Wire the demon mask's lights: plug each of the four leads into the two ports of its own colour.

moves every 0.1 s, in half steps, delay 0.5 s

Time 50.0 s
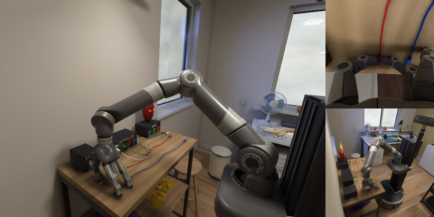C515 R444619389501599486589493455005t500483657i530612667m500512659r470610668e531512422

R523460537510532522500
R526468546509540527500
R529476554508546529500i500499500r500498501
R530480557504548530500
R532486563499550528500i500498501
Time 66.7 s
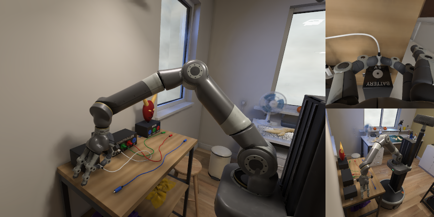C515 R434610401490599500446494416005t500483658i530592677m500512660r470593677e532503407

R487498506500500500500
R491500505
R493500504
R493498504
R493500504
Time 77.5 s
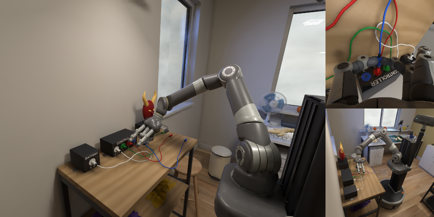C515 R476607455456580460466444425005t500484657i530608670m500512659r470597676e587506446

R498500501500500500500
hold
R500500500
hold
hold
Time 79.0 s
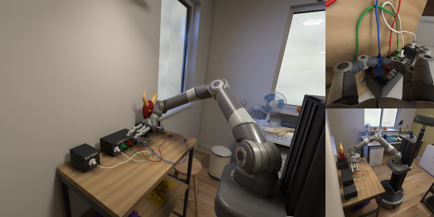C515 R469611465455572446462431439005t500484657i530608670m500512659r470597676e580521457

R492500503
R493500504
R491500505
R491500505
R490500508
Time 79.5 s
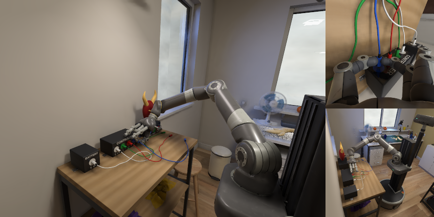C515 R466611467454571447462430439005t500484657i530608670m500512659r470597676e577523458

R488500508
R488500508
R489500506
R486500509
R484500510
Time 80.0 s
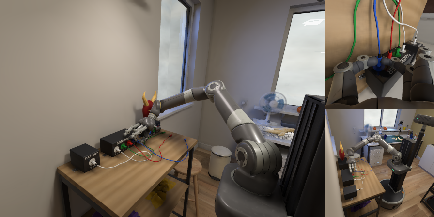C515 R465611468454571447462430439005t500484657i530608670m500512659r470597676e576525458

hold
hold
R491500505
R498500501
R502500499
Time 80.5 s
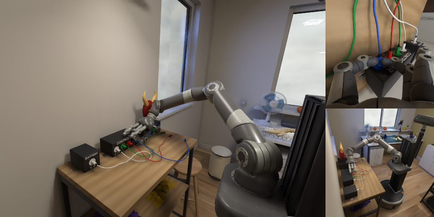C515 R464610468454571447462430439005t500484657i530608670m500512659r470597676e574526458

R503500497
hold
hold
Rt500517489m500472480
R500500500t500508496m500485492
R498500501t500499500m500499500
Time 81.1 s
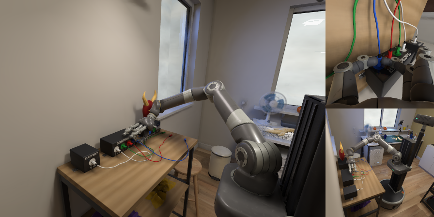C515 R464610468454571447462430439005t500484657i530608670m500512659r470597676e575525458

Rt500498500m500501500
Rt500497500m500502500
Rt500497499m500503499
Rt500495500i500505496m500506500r500509495
Ri500511492m500506500r500516490
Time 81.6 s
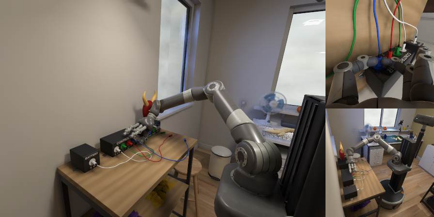C515 R464610468454571447462430439006t500483657i530608670m500512660r470597676e575525458

R502498499t500499501m500504500r500516490
R511490502501500497500i500508494m500501500r500516489
R523482507503504495500i500505496r500513491
R539478510505514490500i500505496r500510492
R551476514509522484500t500496500i500505496m500504500r500506495
R553476514514530480500i500505496
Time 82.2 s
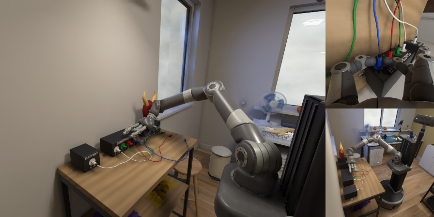C515 R464611468454571447462430439017t500478657i530610669m500518660r470604672e575525458

R549482513516536478500i500505496
R546486512516542478500r500501499
R545492514516546478500
R542494513517548482500
R538494512516550486500
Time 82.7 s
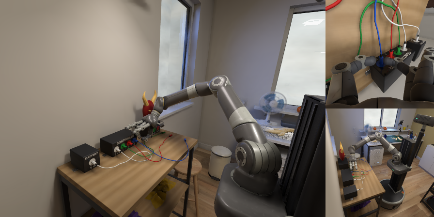C515 R472606471455577455451436440019t500478657i530620661m500520660r470623659e580515453

R536496513513550489500
R534498514512552492500
R535500516511554494500
R533498516510554499500
R532500519509554501500
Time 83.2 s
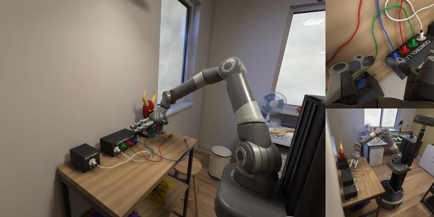C515 R485603475459590485419457460026t500474657i530624657m500524660r470625657e583494432

R530500521506554504500
R529500522501554508500
R529500524499554511500
R527500529496556514500
R525500530494556515500
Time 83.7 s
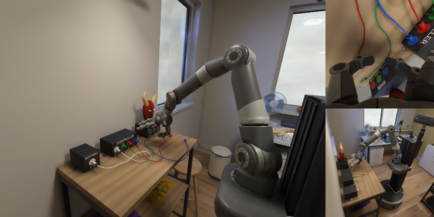C515 R495603480465592515407464502026t500474657i530625657m500524660r470625657e579483413

R522502533493554515500
R520502533489554518500
R519500536488554521500
R515500539488554521500
R512500540488552521500
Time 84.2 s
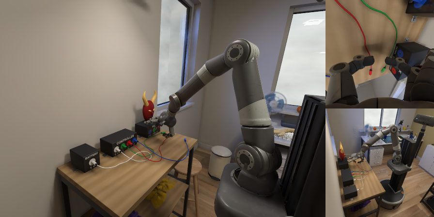C515 R504602487470590533424457549026t500474657i530625657m500524660r470625657e576481405

R512500540487552523500
R510500541487552523500
R507500544487552523500
R503500546486552526500
R503502547486550526500
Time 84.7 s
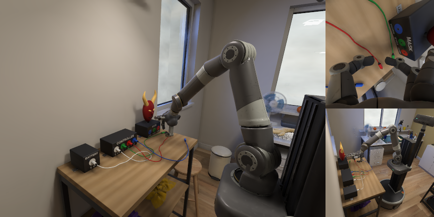C515 R509603497473588539469454583026t500474657i530625657m500524660r470625657e573482406

R503504546487548523500
R499506540488544521500
R497506535491536518500
R496506533492528515500
R496510525496522512500
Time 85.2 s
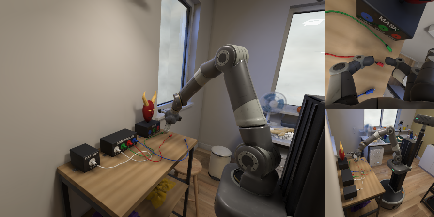C515 R511603509473587540525466591026t500474657i530625657m500524660r470625657e569485411

R496512518498514507500
R495508510499506504500
R497504505
hold
R499500498500500500500
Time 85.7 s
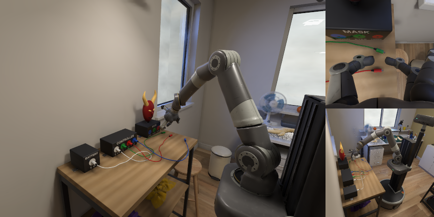C515 R511604520472587541563484576026t500474657i530625657m500524660r470625657e565489418

R500500500
hold
R498502501
R490502508
R482506517
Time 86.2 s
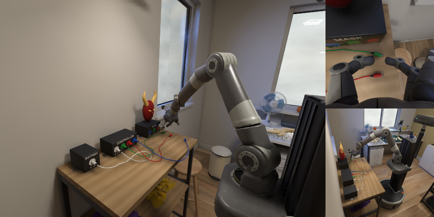C515 R510606523471586542568488572026t500474657i530625657m500524660r470625657e564490420

R477514525
R475522527
R480532522
R487540513
R495536504
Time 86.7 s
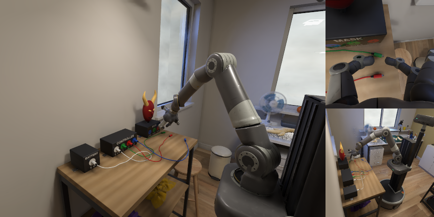C515 R509606524471586542568488572026t500474657i530625657m500524660r470625657e563491421

R500526500
R506514498
R513504495
R521500493
R529500492t500500501
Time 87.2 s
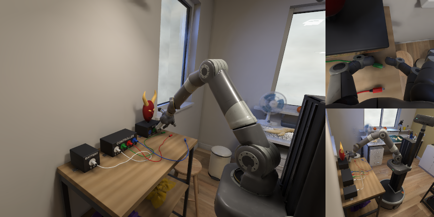C515 R504614530471586542568488572026t500474657i530625657m500524660r470625657e558498428

R534500495
R536500494
R537500496
R535500499
R527500499
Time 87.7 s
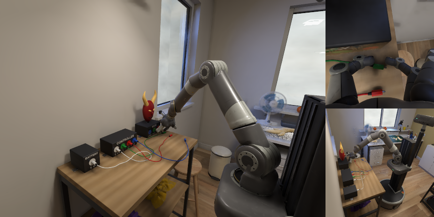C515 R506618529471586542568488572026t500474657i530625657m500524660r470625657e559498429

R520500497
R510500499
hold
hold
hold
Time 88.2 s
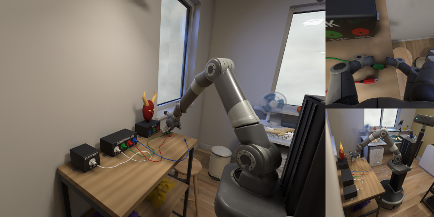C515 R516618528471586542568488572026t500474658i530625657m500524660r470625657e566495429

hold
hold
R500486500t500500499
R500470500500504500500
R501452497497512503500
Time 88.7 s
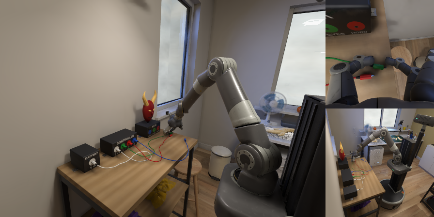C515 R519618528471586542568488572026t500474658i530625657m500524660r470625657e568494429

R501444497496520506500
R503454495492532509500
R502470493490542514500
R504484492489548517500e480496477
R506492494487550517500
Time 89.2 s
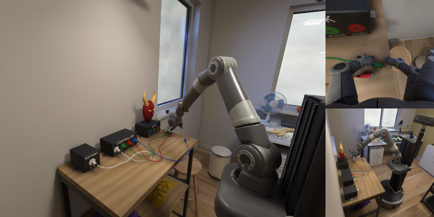C515 R519615528471586542569488571026t500474658i530625657m500524660r470625657e568493427

R506494494487550517500
R503494495484550516500
R503494495479548512500
R503494497474548505500
R501496497472546497500
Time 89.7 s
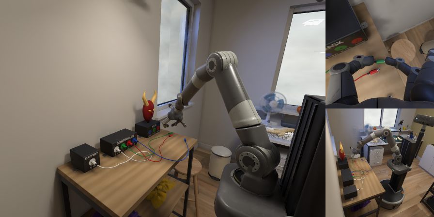C515 R520604526476587544590502544026t500474657i530625657m500524660r470625657e563490418

R501496497471544491500
R501500497472540486500
R499504498471536484500
R500510500476530485500
R501516502483522487500
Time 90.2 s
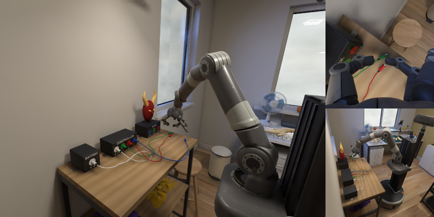C515 R521603524485592537598518496026t500474657i530625657m500524660r470625657e553492414

R502520499488514489500
R500522500492508494500
R500516500495504497500
R500510500
hold
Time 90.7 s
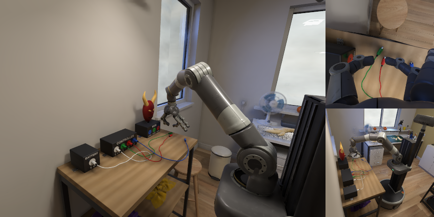C515 R522603523506599515590501457026t500474657i530625657m500524660r470625657e539505421

hold
hold
R501506502500506500500
R501514504502510499500
R501522504502508499500
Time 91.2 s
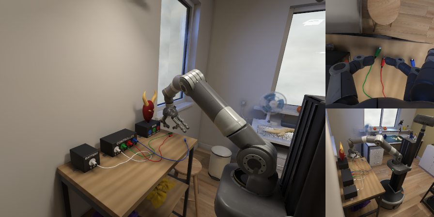C515 R522607523512599507586493450026t500474657i530625657m500524660r470625657e536511426

R501528502500506500500
R501532502
R500532500501502502500
R499526498
R500518500500500500500t500504500m500496500
R500512500m500495500
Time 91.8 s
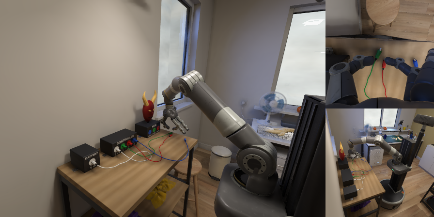C515 R522610524513599507584493446026t500474657i530625657m500524660r470625657e534513427

R500510500t500504500
Rt500503500m500495500
Rt500503500m500495500
Rt500503501
Rt500503500m500495500
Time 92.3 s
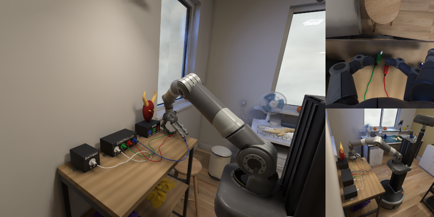C515 R522618524512599506583493444025t500475657i530625657m500523660r470625657e533516428

Rt500499500m500499500
Rt500505497i500497503m500489494r500496503
Rt500512493i500493506m500478486r500493506
Rt500518489i500493506m500472480r500493506
Ri500492506m500475482r500492506
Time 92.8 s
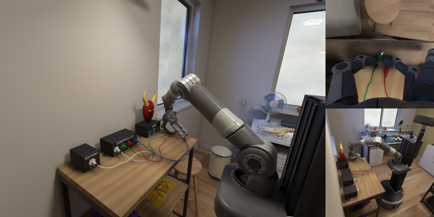C515 R522619524512599506583493444013t500480657i530625657m500516660r470625657e533517429

Rt500518491i500492506m500473482r500492506
Ri500492506r500492506
R500496500t500514493i500492505m500477485r500492505
R500492500t500511494i500492505m500480487r500492505
R500484500503498501500i500492505r500492505
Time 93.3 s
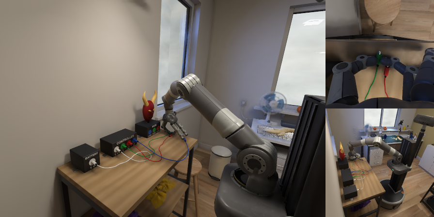C515 R522619524512599506583493444006t500482656i530619662m500511658r470620661e533517429

R499474498503496503500i500492504r500492505
R498464494506490506500i500494503r500492505
R497462491514480510500i500496502r500492504
R495466485520472514500i500496502
R494476481525466517500t500512493i500496502m500478485
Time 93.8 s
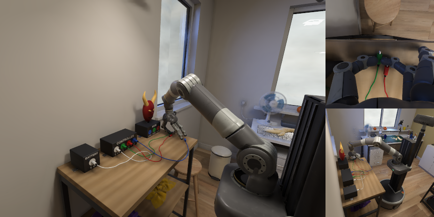C515 R522618524513599506583493444005t500483656i530607670m500512659r470609668e533516429

R494488481527460516500t500514492m500475483r500497501
R490494478527456512500t500516490i500498501m500473480
R490496478530452507500t500517490i500498500m500472479
R490498476530450500500
R488498477527452491500
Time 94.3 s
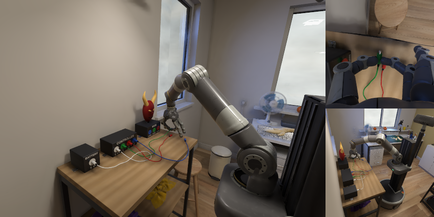C515 R521610522503598517590505457005t500483656i530599675m500512659r470598675e539505420

R486498477525452481500
R486500477523456473500e505488477
R488500477523464469500e480496467
R487502479523470467500
R486502484523476467500
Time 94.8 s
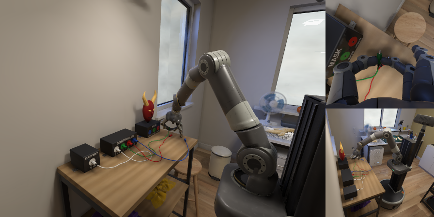C515 R518608516482590540598519503005t500484656i530594676m500512659r470595676e554490411

R490502489521482470500e435518446
R490500489521484470500e433524445
R486502490523484467500e419538435
R480504492524486464500e407554426
R477504495522488465500e403568425
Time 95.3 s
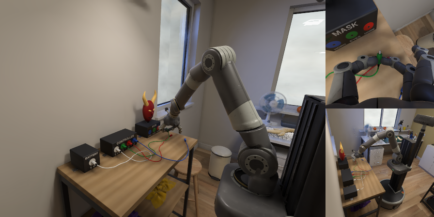C515 R514608510486584552590489542005t500484656i530594676m500512659r470595676e552487403

R471504501521490468500e410576433
R469506508517494475500
R474508511510498486500
R482504510504500494500
R489502506
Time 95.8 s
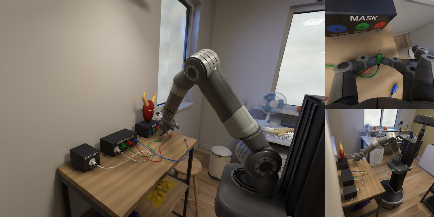C515 R511608508500574567572453551005t500484656i530594676m500512659r470595676e533496387

R494502502
hold
hold
hold
hold
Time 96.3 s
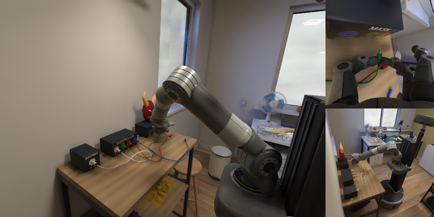C515 R504609510509564576559435548005t500484656i530594676m500512659r470595676e517510377

hold
hold
hold
R499500503496500493500
R495500504490500484500
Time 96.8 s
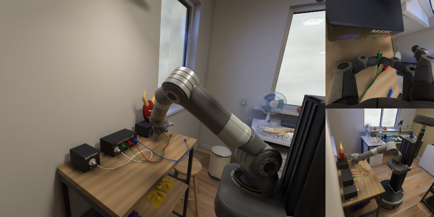C515 R503609510509564576559435548005t500484656i530594676m500512659r470595676e517511377

R490502508486500477500
R485502507485502474500
R482502510482502472500
R480502511482500472500
R481500513487500481500
R482500510492500490500
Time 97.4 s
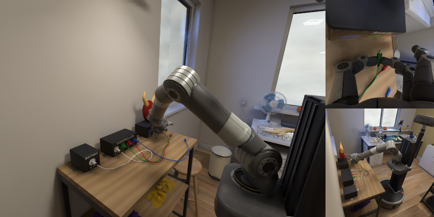C515 R503610511515567573553433551005t500484656i530594676m500512659r470595676e518509380

R488500508496500495500
R492500507
R491500505
R491500505
R493500504
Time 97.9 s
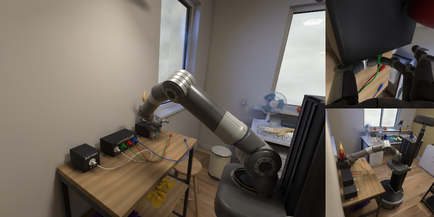C515 R498610513531571563538430560005t500484656i530594676m500512659r470595676e517513392

R493500504
R491498505
R490498508
R488498508
R488498508
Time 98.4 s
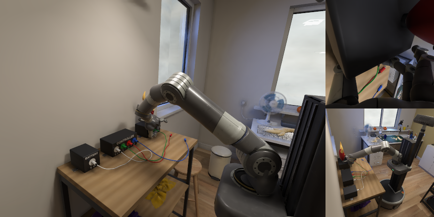C515 R496610515532572562537430561005t500484656i530594676m500512659r470595676e516515395

R486498509
R484498510
R483498512
R484498510
hold
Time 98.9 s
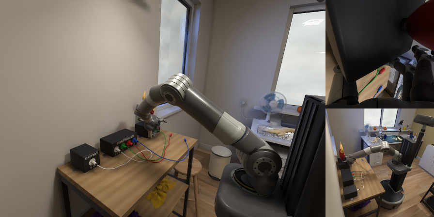C515 R495610515532572562537430561005t500484656i530594676m500512659r470595676e515516396

hold
R493500504
R498500501
R502500499
R504498499
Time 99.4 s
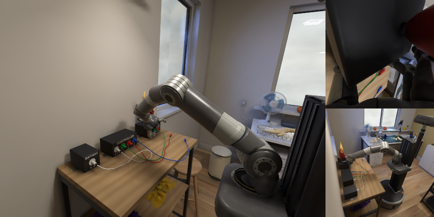C515 R494610516532572562537430561005t500484656i530594676m500512659r470595676e515517397

R504500499
hold
hold
R502498499t500509495m500484491
R500498500t500500499m500499500
Rt500498500m500501500
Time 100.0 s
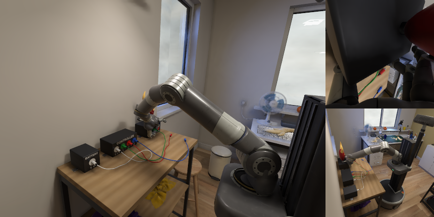C515 R494610516531572562537430561005t500484656i530594676m500512659r470595676e515516396

Rt500497500m500502500
Rt500497500m500503500
Rt500496500i500509496m500506500r500509496
Rt500496501i500516492m500506500r500517491
Rt500498501i500521488m500504500r500517490
Rt500500501i500519488r500516489
R501494491498500501500i500514489r500514489
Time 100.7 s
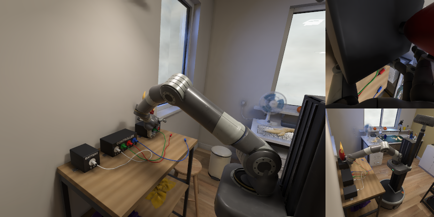C515 R494610516532572562537430561010t500481657i530594676m500514660r470595676e515516396

R506484479499502504500i500509493r500511492
R516474467497502516500r500507495
R526468459493502528500t500498500i500503498m500502500r500503497
R541472465490506539500r500501499
R548480473486510547500r500501499
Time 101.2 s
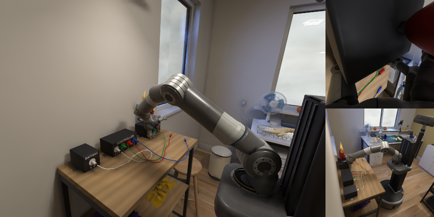C515 R494610516532572562537430561019t500478658i530618663m500519660r470615665e515516396

R553488482482514553500r500504496
R559492486481516555500
R562494490481520551500r500503497e609448528
R566496490482524546500r500504496e591462520
R573498490482532540500r500504496e576472512
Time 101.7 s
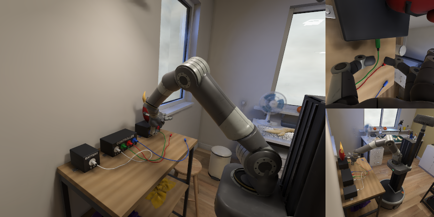C515 R501604507515581557555445563021t500477658i530624658m500521660r470622660e528501392

R583496489479540530500
R584496486475544515500
R580496486473546501500
R568500489472544493500
R561502492472538486500
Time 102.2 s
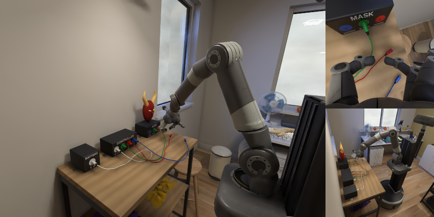C515 R517602503484588544584489554022t500476658i530624657m500521660r470622659e557484398

R551508493473532484500
R539512497477526482500
R529518499485520486500
R518524498490512491500
R510520499494506494500
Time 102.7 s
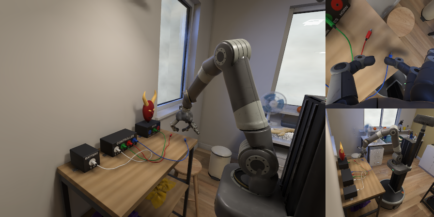C515 R538602498492596528599504515022t500476658i530624657m500521660r470622659e564482398

R503512501
R500506500
hold
R500500500
hold
